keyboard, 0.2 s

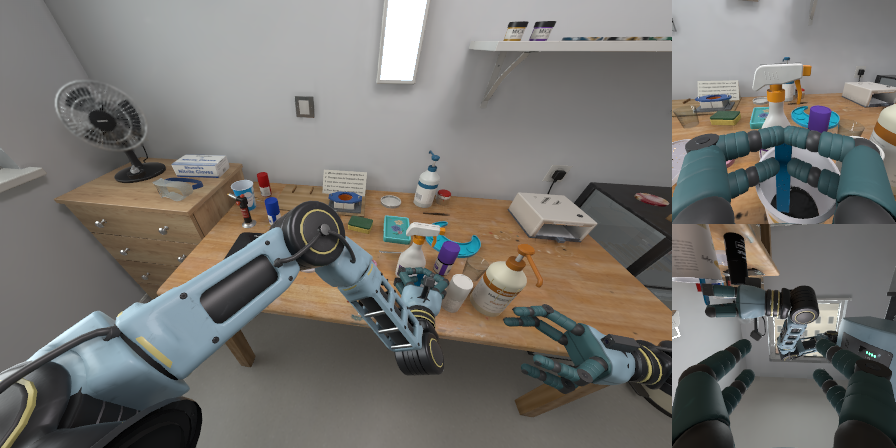R 330 402 175, -97 0 22, -22 0 -97, 66, tips 19 -41 131, 19 41 131, -19 41 131, -19 -42 131. L 222 465 377, 32 9 94, 95 0 -32, 0, tips 19 5 106, 19 -6 106, -19 -12 109, -19 11 108. Base. Head 23 39. Camera 619, 0 63 78, 100 0 0

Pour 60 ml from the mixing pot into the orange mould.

L> d16 s7 thumb 0 5 4 index 0 -7 6 middle 0 -6 6 ring 0 6 5
